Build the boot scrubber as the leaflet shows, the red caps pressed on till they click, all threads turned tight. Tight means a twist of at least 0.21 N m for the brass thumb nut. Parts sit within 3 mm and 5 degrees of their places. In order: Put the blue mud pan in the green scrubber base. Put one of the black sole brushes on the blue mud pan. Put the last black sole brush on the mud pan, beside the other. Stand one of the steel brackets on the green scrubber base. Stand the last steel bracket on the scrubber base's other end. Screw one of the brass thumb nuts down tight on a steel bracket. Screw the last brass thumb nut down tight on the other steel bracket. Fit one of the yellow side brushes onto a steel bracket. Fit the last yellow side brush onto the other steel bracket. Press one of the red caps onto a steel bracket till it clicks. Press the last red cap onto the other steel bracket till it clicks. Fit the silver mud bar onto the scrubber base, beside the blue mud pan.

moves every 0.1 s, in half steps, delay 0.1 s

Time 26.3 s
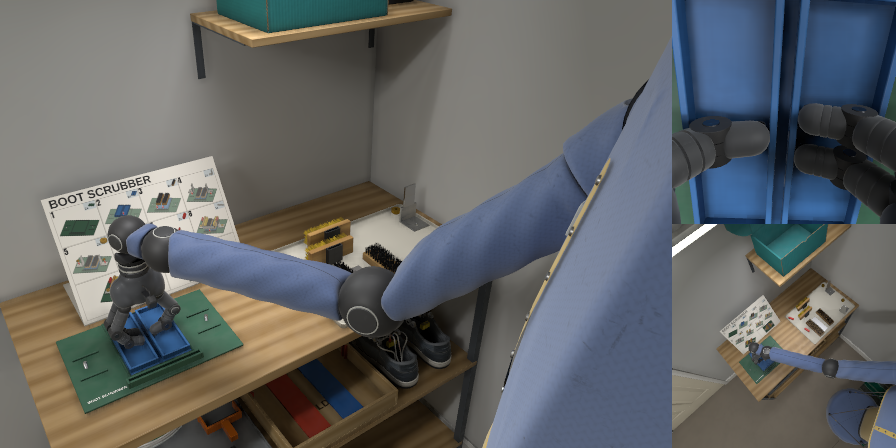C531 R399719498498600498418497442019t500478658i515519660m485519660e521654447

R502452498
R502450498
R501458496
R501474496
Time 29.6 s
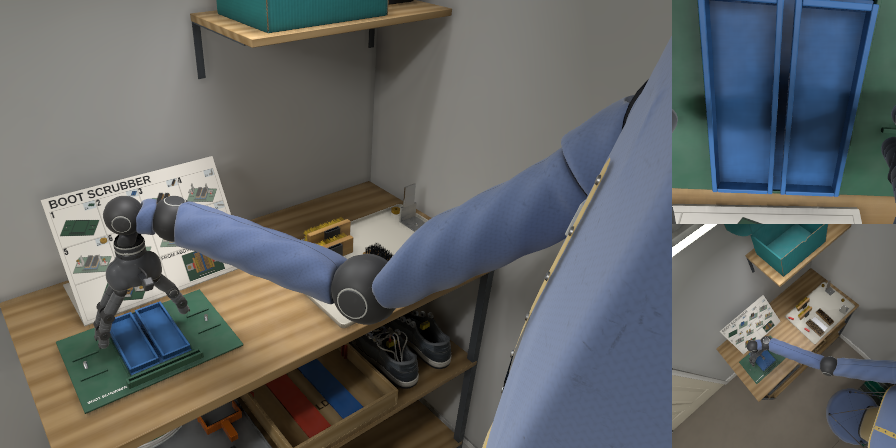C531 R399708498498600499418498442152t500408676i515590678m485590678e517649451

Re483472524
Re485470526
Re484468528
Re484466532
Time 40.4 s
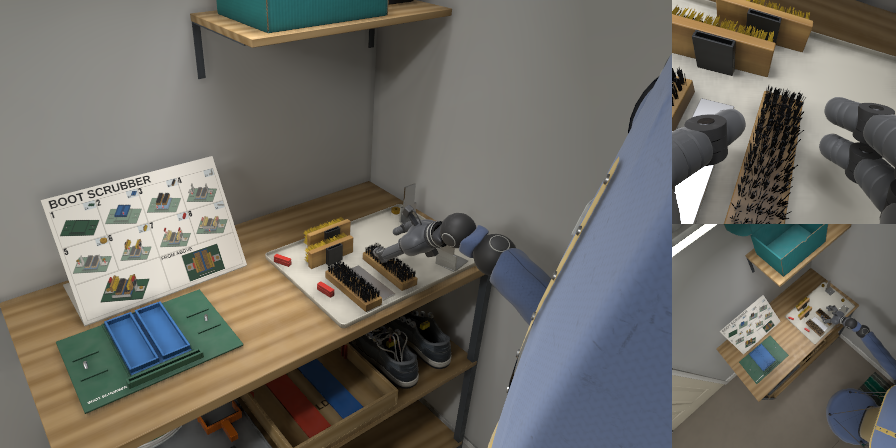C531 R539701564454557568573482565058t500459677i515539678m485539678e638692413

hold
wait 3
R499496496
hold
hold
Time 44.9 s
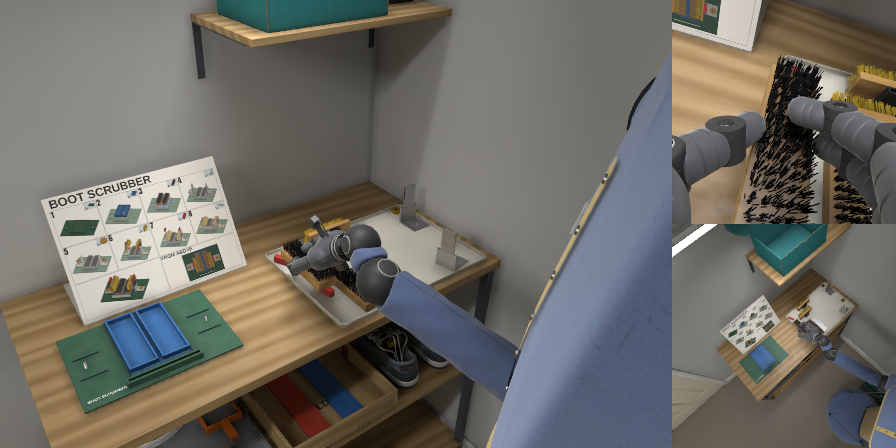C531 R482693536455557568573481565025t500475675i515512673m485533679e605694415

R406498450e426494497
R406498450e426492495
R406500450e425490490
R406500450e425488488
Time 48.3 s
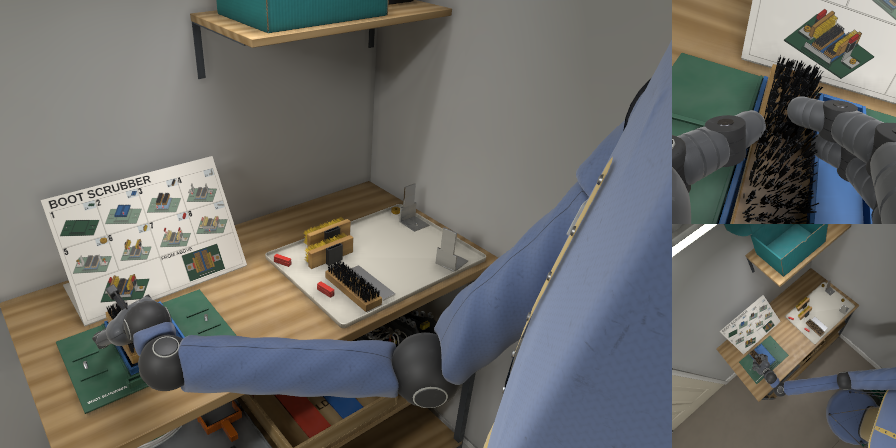C531 R392704492455558568573479566025t500474675i515512673m485533679e539673427

R499506496
R501506496
R500506498t500517495i500499500m500473491
R502506496
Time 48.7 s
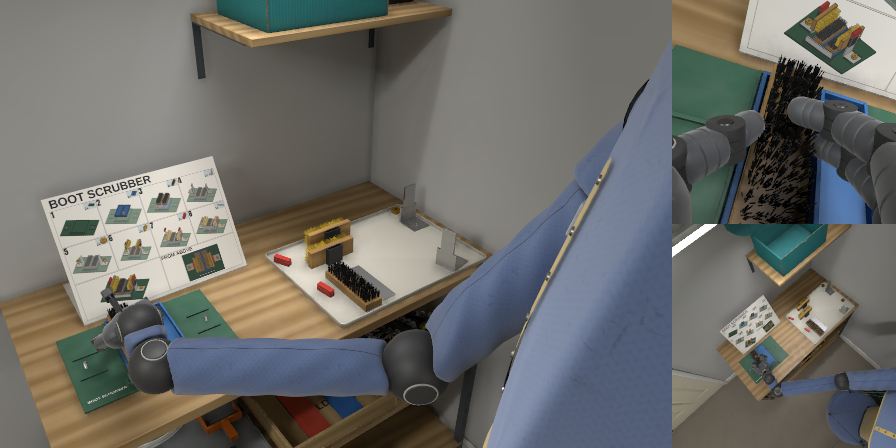C531 R391706492458559569573477565026t500474676i515512673m485532678e538672427

R502508498
R500508500
R500508498
R502504496t500515495
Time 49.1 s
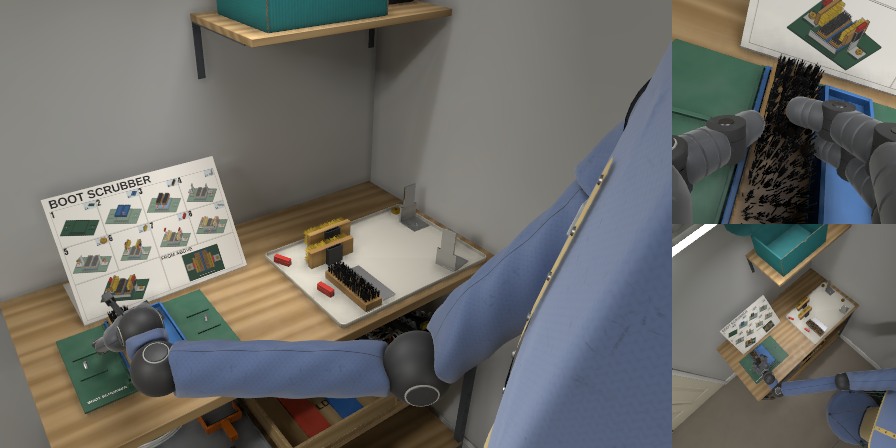C531 R391709492457559569573477565025t500474676i515511673m485533678e539672426

Ri500501500m500476492
Rt500514495m500475492
R502502498500500498500m500474492
hold
Rt500507498m500486497
R502500498t500500501m500500501
R502498498t500499500i500501500m500501500
Rt500498499i500503500m500503499
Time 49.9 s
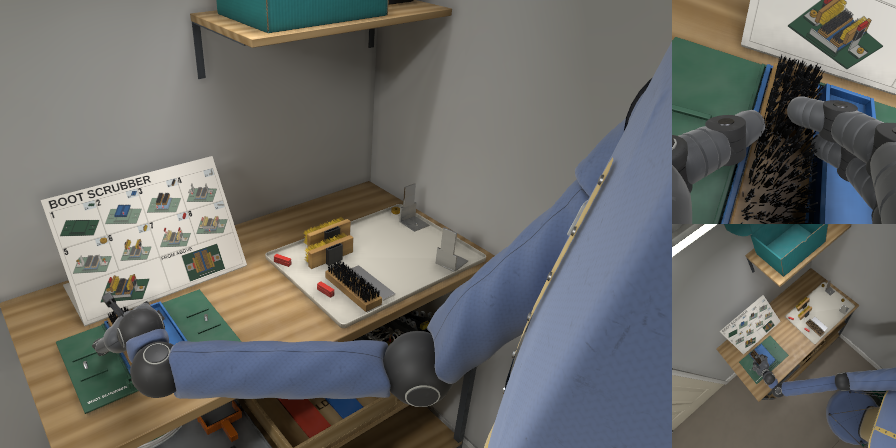C531 R391709492458559569573477565028t500473677i515512673m485534679e539672426

R500494498t500497499i500504500m500503499
R500490498t500491499i500515502m500507499
R508476501t500487500i500521504m500510500e500498512
R519456508500500502500i500520504m500505500e512504520
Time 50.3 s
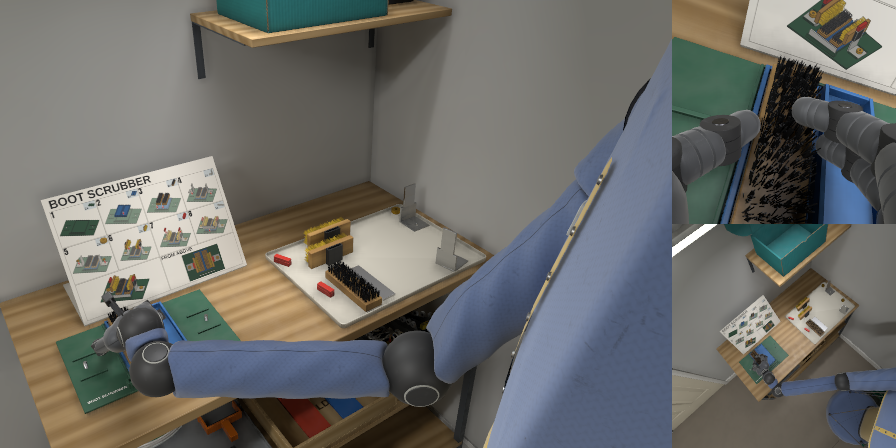C531 R391708492458559569573477565041t500467676i515521675m485539678e539672427

R541450523t500495500i500514502m500499500e531514526
R568460539499500504500i500507501e556528533
R588472551499500504500e578536538
R596478556499500504500e586534537
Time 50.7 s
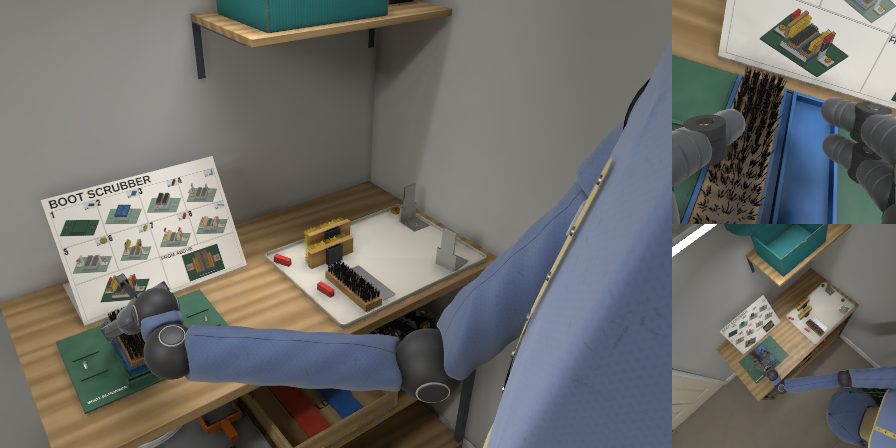C531 R402699498456559568573479565058t500459676i515538678m485541678e551678434

R597480559i500501500e588532535
R596484556500500502500e589528533
R596484554499498504500e591526532
R596484552e591522530
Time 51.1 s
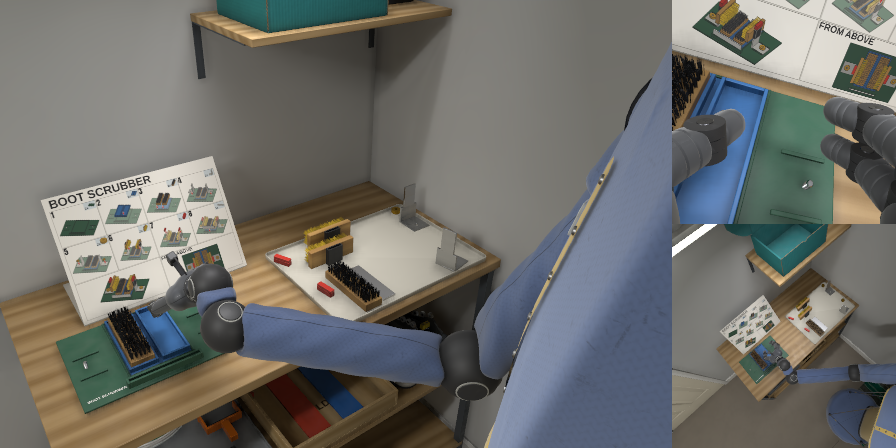C531 R423696511454558567573481566058t500459676i515539678m485540678e571684441

R598486551498500502500e590520525
R601488549e588516521
R601492545496500498500e589514517
R603494543494500497500e587510511
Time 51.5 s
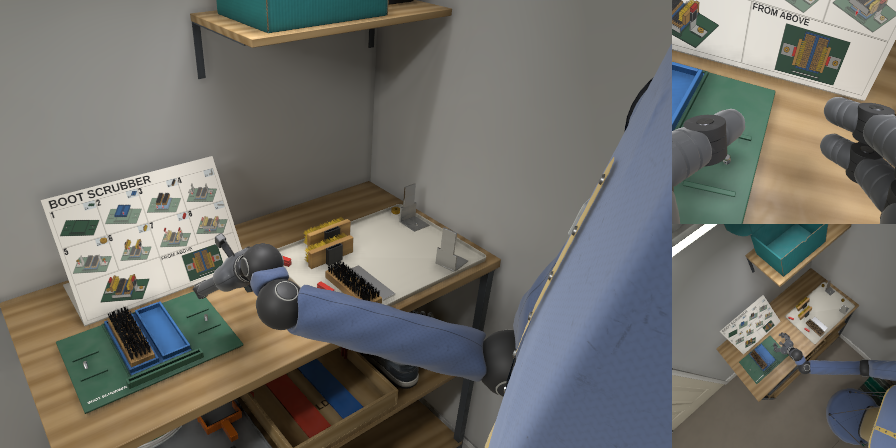C531 R444693522453559566572483567058t500459676i515539678m485540678e590688446

R604496539495500495500e586510505
R604498535495500495500e583508496
R604500535493500493500e578508486
R607502534491500493500e570508473
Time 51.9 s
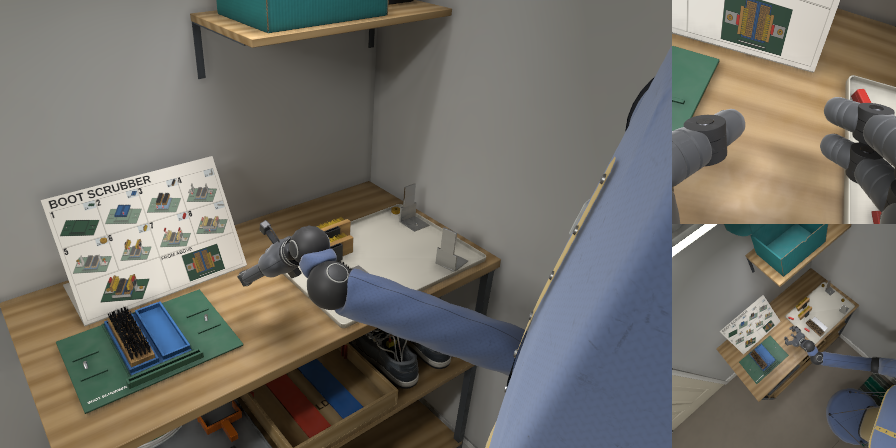C531 R467693531455564562572484568058t500459676i515539678m485540678e609690445

R607504530491500491500e558512459
R608506526491500491500e544514441
R604506525489500491500e523514426
R602504525489500491500
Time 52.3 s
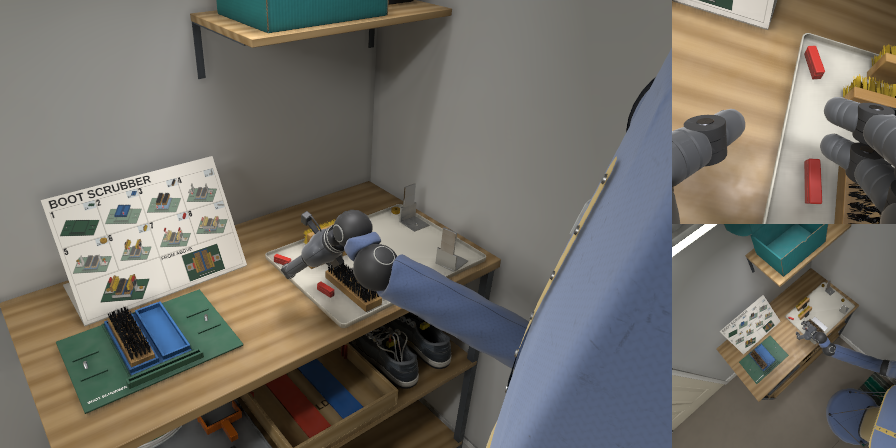C531 R490695537459571557570485570058t500459676i515539678m485540678e619693433

R596506524491500491500
R584510521493500491500
R565516514495500493500
R545522510497500496500
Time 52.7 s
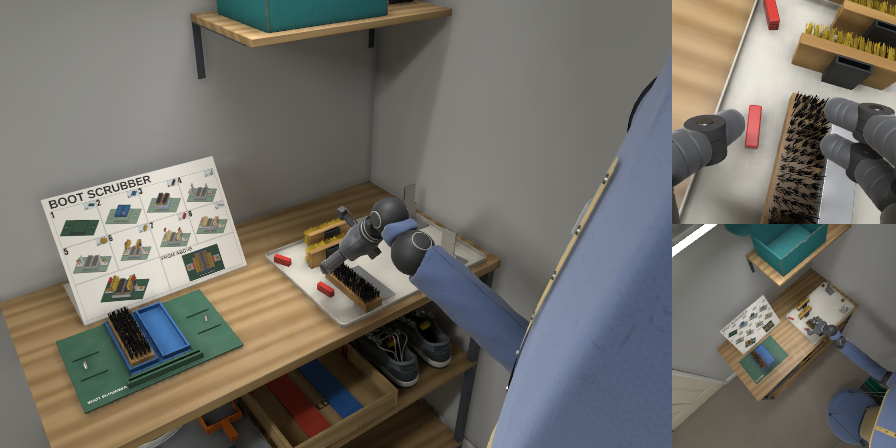C531 R510698543463577551568485571058t500459676i515539678m485540678e612694415

R524520505499500496500
hold
hold
R500496498
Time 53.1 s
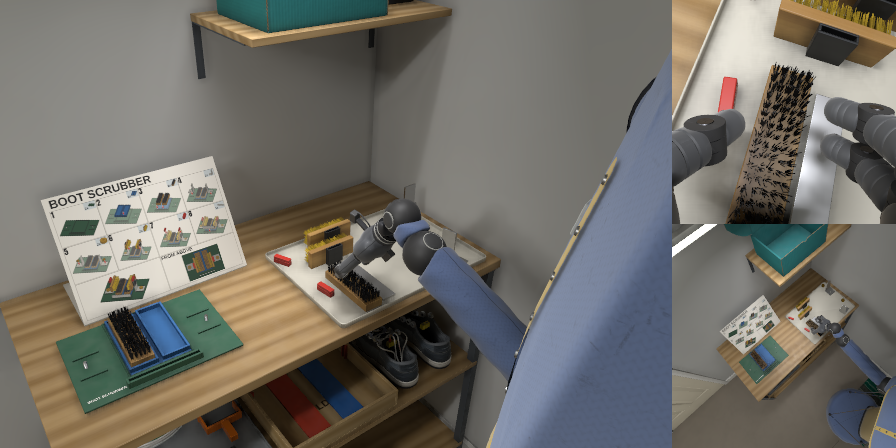C531 R514701544464579550568485572058t500459676i515539678m485540678e611695413

R501496496
hold
hold
R499494496
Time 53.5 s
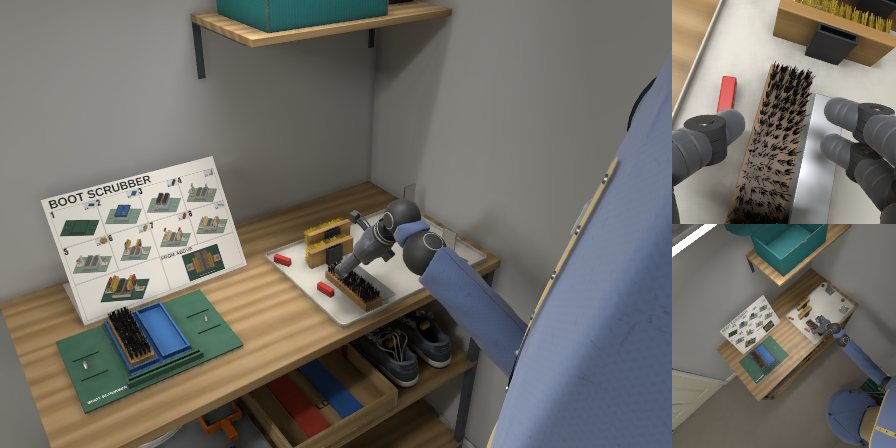C531 R514701544464579550568485572058t500459676i515539678m485540678e612695413

hold
hold
R498496498
hold
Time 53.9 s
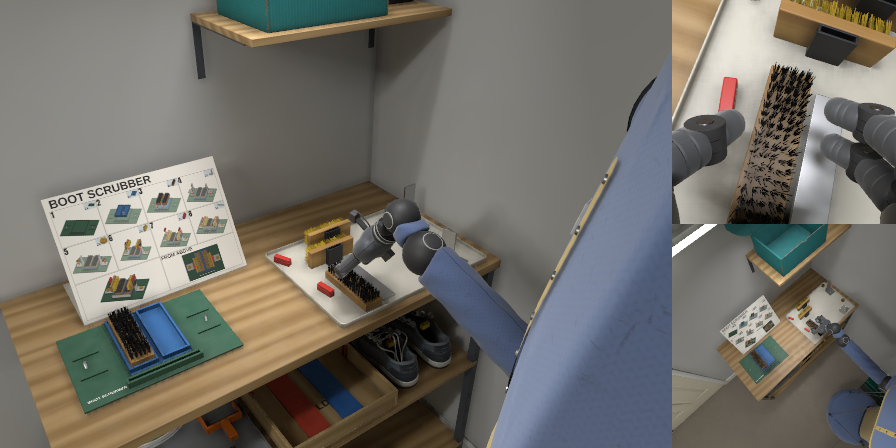C531 R514701544464579550568485572058t500459676i515539678m485540678e612695414

R501498496
R500514498
R498532498
R498538498
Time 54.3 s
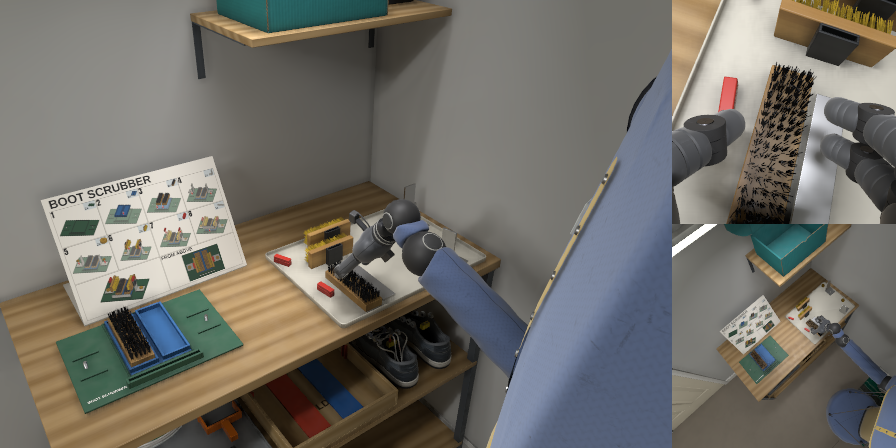C531 R514704544464579550568485572058t500459676i515539678m485540678e611695412

R500534498500500500500
R500520498
hold
hold
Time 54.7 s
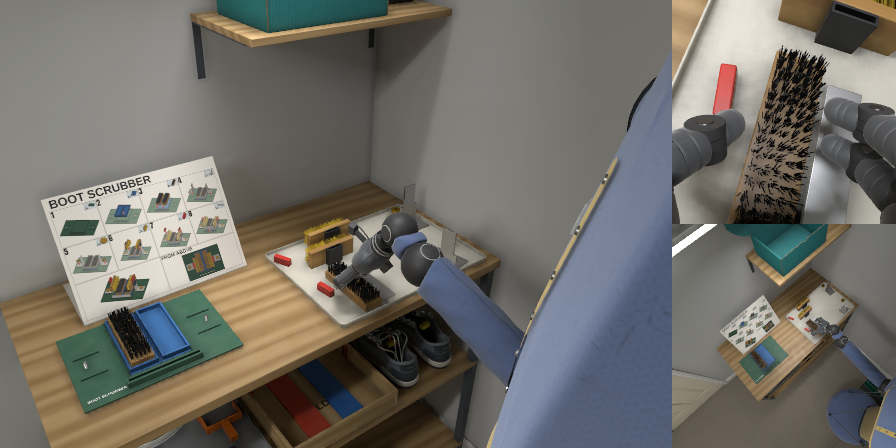C531 R514710544464579550568485572058t500459676i515539678m485540678e609695409

hold
hold
hold
R502498498
hold
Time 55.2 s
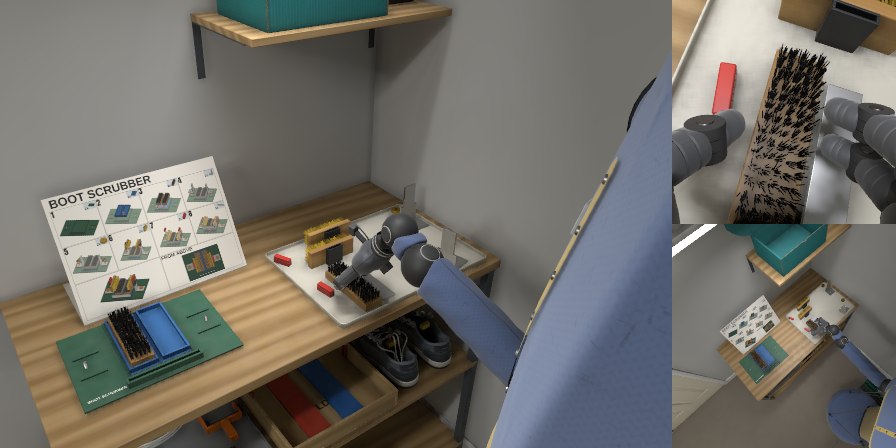C531 R514710544464579550568485572058t500459676i515539678m485540678e609695409

hold
R500496498
hold
Rt500503500i500497500m500496500
Rt500511500i500489500m500488500
Ri500488500m500488500
